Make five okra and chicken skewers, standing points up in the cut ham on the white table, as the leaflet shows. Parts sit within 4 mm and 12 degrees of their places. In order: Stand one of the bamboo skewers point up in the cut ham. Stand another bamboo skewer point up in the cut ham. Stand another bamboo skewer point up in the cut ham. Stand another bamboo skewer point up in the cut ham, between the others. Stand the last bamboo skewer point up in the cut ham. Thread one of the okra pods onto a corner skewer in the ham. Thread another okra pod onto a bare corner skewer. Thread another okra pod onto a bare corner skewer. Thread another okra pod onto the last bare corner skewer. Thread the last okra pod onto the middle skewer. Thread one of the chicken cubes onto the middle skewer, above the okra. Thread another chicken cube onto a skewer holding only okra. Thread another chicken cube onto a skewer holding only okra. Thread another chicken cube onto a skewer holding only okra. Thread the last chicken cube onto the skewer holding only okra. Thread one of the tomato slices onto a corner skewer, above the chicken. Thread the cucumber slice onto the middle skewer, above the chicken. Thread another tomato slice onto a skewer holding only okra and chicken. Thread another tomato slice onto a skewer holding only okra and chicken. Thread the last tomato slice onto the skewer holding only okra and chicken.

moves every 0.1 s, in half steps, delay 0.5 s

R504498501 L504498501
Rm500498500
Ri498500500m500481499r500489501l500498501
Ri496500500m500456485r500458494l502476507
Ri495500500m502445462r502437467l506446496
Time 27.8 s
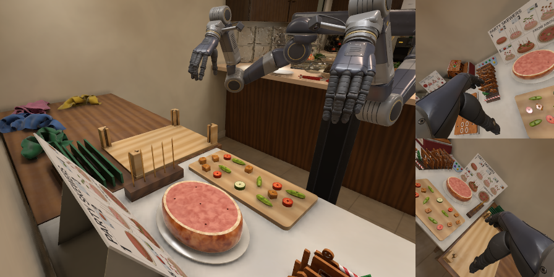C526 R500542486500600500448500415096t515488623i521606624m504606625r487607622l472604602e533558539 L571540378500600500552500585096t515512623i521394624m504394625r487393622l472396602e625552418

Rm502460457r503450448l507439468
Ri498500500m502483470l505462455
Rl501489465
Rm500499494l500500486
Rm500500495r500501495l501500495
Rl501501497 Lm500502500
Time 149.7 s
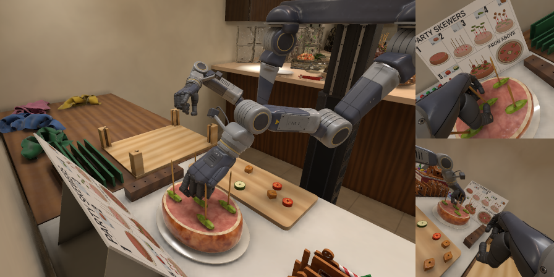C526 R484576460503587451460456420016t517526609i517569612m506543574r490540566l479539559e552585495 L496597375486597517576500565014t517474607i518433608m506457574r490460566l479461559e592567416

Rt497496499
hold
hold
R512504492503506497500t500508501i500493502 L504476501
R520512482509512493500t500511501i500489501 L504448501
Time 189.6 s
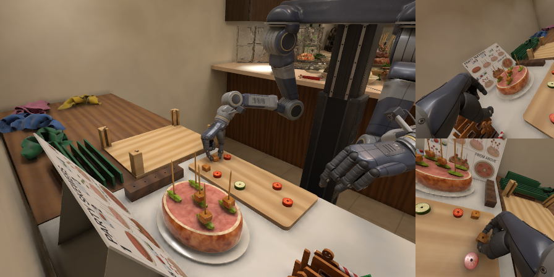C526 R508613453514595472411500454009t515530624i516565625m507544568r490541560l479540554e592583510 L567574353453588510587544522018t515477625i516430626m506456574r490460566l478461559e627585411

R478418434501488498500
R477426425500488500500
R475432420500488500500
R474438415500488500500
R473444413500488500500
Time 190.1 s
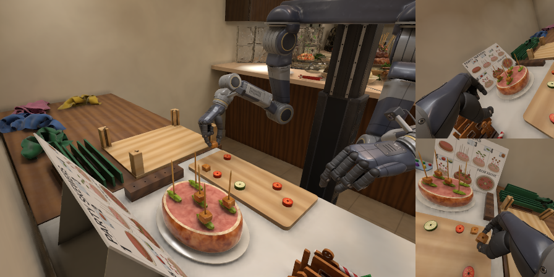C526 R505591444516595474415500448009t515530625i516564625m507544566r490541559l478541553e574587503 L567574353453588510587544522018t515477625i516430626m506456574r490460566l478461559e627585411

R472452410498488499500
R471460408497490501500
R473468408497490501500
R476480422499492502500
R481494444499494502500
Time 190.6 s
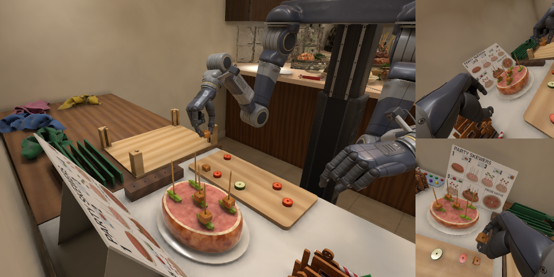C526 R498575423519595476421501439009t515530625i516564625m507544566r490541559l478541553e549584490 L567574353453588510587544522018t515477625i516430626m506456574r490460566l478461559e627585411

R489500466497496501500
R496500488
hold
hold
hold
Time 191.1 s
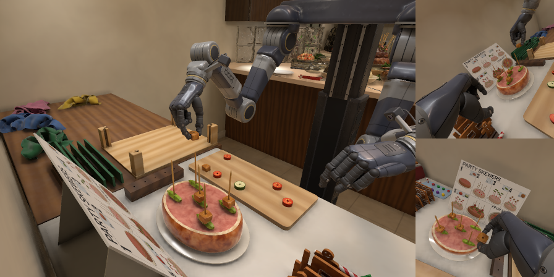C526 R490566400521595478427501432009t515530625i516564625m507544566r490541559l478541553e533572474 L567574353453588510587544522018t515477625i516430626m506456574r490460566l478461559e627585411

R511502489
R518504475
R517510477
R511518487
R506524496
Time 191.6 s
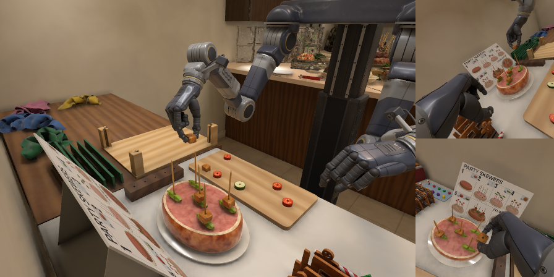C526 R489567397521595478428500431009t515530625i516564625m507544566r490541559l478541553e531570472 L567574353453588510587544522018t515477625i516430626m506456574r490460566l478461559e627585411

R502528501
R501534503
R500542504
R500554504
R503566503
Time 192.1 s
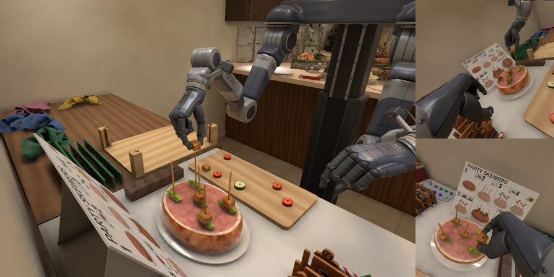C526 R492570392521595478428500431009t515530625i516564625m507544566r490541559l478541553e533571471 L567574353453588510587544522018t515477625i516430626m506456574r490460566l478461559e627585411

R503568503
R500564504
R500550504
R501536503
R501518503
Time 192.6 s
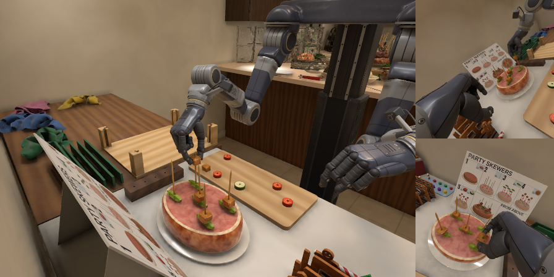C526 R492585392522595478428500431009t515530625i516564625m507544566r490541559l478541553e539576476 L567574353453588510587544522018t515477625i516430626m506456574r490460566l478461559e627585411

hold
hold
R502498501
hold
hold
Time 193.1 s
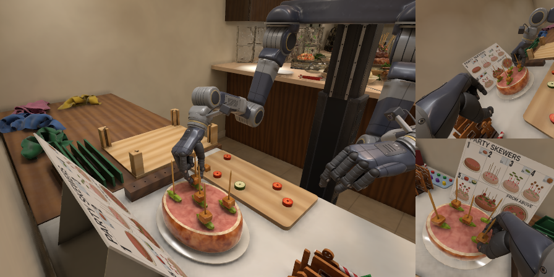C526 R492597392522595478428500431009t515530625i516564625m507544566r490541559l478541553e543579480 L567574353453588510587544522018t515477625i516430626m506456574r490460566l478461559e627585411

Rt501504499i500497499
Rt500501500i500499500
Rt500498500i500502500
Rt500497500i500503500
Rt500496500i500504500
Rt500496500
Ri500501500m500500504r500500502l500499502
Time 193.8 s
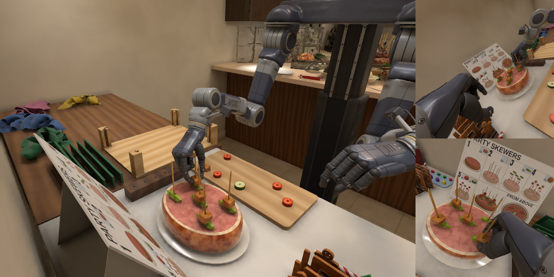C526 R493597392521595478428500431010t515530625i515565625m507544566r490541559l478541553e543579480 L567574353453588510587544522018t515477625i516430626m506456574r490460566l478461559e627585411

Rm500500506l501498503
Rm500500506l501498503
Rm500500502r500500502l501499503
Rm499500502r500500502
Rr500500502l500500502
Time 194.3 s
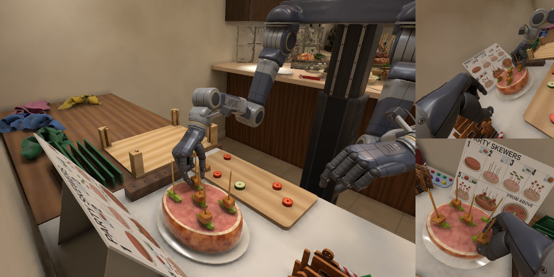C526 R493597392521595478428500431017t515524625i515569625m507543567r490541560l478541554e543579480 L567574353453588510587544522018t515477625i516430626m506456574r490460566l478461559e627585411

Rr500500502
Rr500500502l500500501
Rl500500501
R495488507t500498500i500502500r500499501
R487472517r500499501
R482462536500498500500
R484464558500496500500
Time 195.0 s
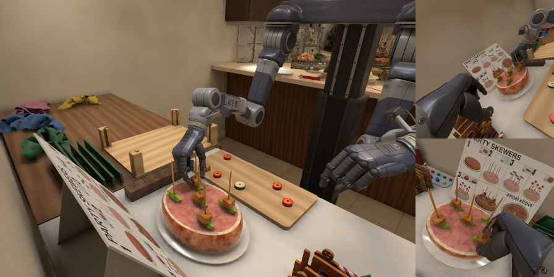C526 R493597392521595478428500431017t515524625i516569625m506543574r490541564l478539559e543579480 L567574353453588510587544522018t515477625i516430626m506456574r490460566l478461559e627585411

R496480578500494500500
R513504590500492500500
R523524596500492500500
R526534595500490500500
R524538588501490498500
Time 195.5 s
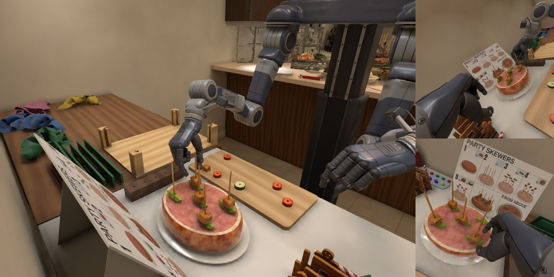C526 R489591400521595478428500430020t515522625i516571625m506543574r490540566l478539559e542579481 L567574353453588510587544522018t515477625i516430626m506456574r490460566l478461559e627585411

R521542581501492498500
R515540568500492500500
R511532549502494501500
R506520528
R502508511
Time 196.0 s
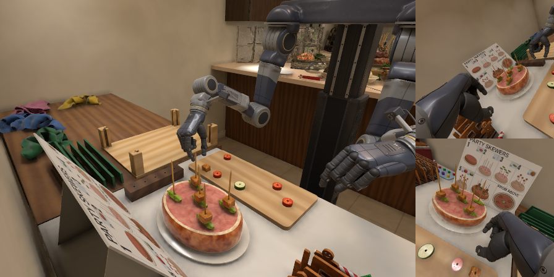C526 R494596423523595479434499425020t515522625i516571625m506543574r490540566l478539559e552585492 L567574354453588510587544522018t515477625i516430626m506456574r490460566l478461559e627585411

R501502503
hold
hold
hold
R508512497
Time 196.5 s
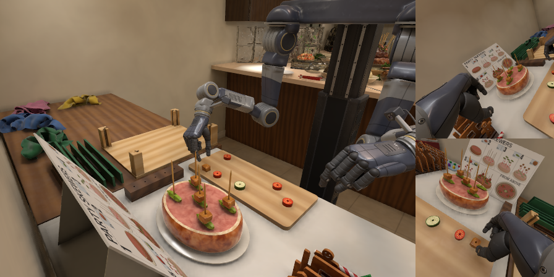C526 R497604437524595481437500422020t515522625i516571625m506543574r490540566l478539559e563587499 L567574353453588510587544522018t515477625i516430626m506456574r490460566l478461559e627585411

R511526493500502500500
R510532495
R505532498
R503528499
R502522501
hold
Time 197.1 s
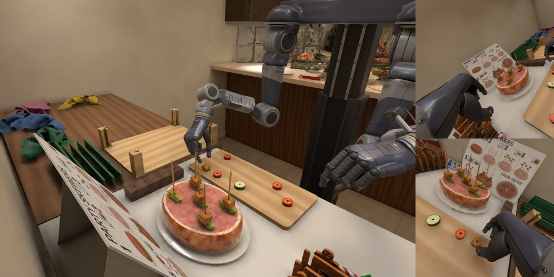C526 R498607436524595481437500422020t515522625i516571625m506543574r490540566l478539559e565587499 L567574353453588510587544522018t515477625i516430626m506456574r490460566l478461559e627585411

R501504503
hold
hold
R502498501
hold
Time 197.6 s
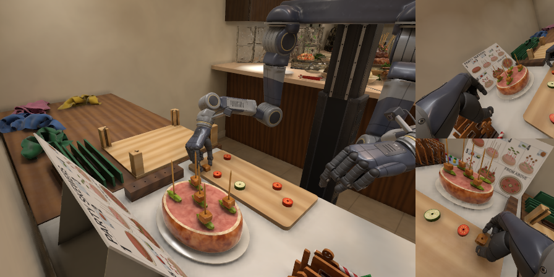C526 R499614435524595481437500423020t515522625i516571625m506543574r490540566l478539559e567587500 L567574353453588510587544522018t515477625i516430626m506456574r490460566l478461559e627585411

R502498501
R500496500
hold
R502498501
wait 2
Rt500507500i499495500
hold
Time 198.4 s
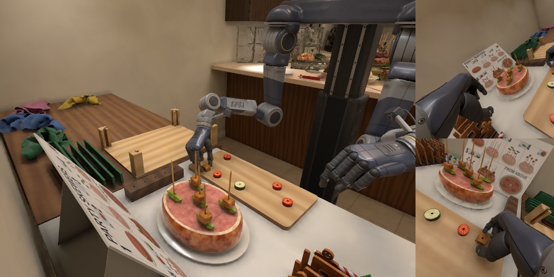C526 R499614435524595481437500423020t515522625i516571625m506543574r490540566l478539559e567587500 L567574353453588510587544522018t515477625i516430626m506456574r490460566l478461559e627585411

Rt500507500i500495500
Rt500506500i500494500
Rt500505500
Rt500503499i500497499
Rt500506498i501494498m500500498r500501498l501501498
Rm500500497r500500497
Rt501508498i501493499r500500497l501501497
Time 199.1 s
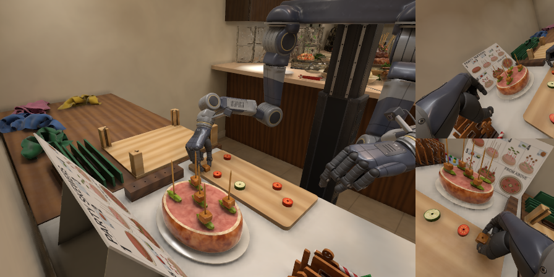C526 R499614435524595481437500423011t515529625i515567626m506543574r490540566l478539559e567587500 L567574353453588510587544522018t515477625i516430626m506456574r490460566l478461559e627585411

Rm500500497r500500497
Rm500500497r500500497l500500498
hold
Ri501493498m500500497r500501498l500501498
R502486501
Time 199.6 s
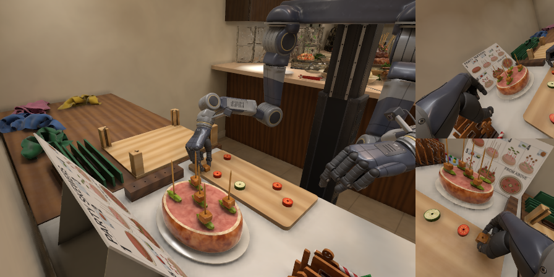C526 R499614435524595481437500423009t515530625i515565625m506543572r490540564l479539558e567587500 L567574353453588510587544522018t515477625i516430626m506456574r490460566l478461559e627585411

R500464500
R497440492500502500500
R493420480498504499500
R487412467498504499500
R479412454500504500500
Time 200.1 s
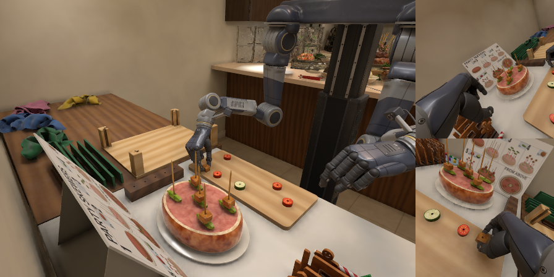C526 R499614435524595481437500423009t515530625i515565626m506544567r490541560l479540554e567587500 L567574353453588510587544522018t515477625i516430626m506456574r490460566l478461559e627585411

R473418443500504500500e415478459
R470426433500504500500e416470456
R467432430500506500500
R468436426500506500500
R466444421500504500500
